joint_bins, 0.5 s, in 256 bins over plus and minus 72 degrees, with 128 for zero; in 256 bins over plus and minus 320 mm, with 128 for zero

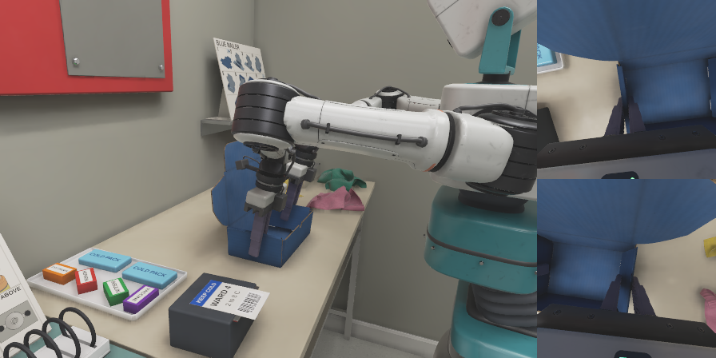R joints 97 26 -107 92 -94 67 -119, 530 -86 51, 21 7 -98, 13 -99 -4, 24. L joints 99 28 -113 98 -95 69 -102, 501 125 32, 17 3 -99, 13 -99 -1, 9. Torso joints 374. Base. Camera 74 784 429, 50 -83 -27, -85 -52 3

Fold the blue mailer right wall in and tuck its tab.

130 127 116 151 86 128 169 20 128 128 128 128 128 128 128 16 128 128 128 128
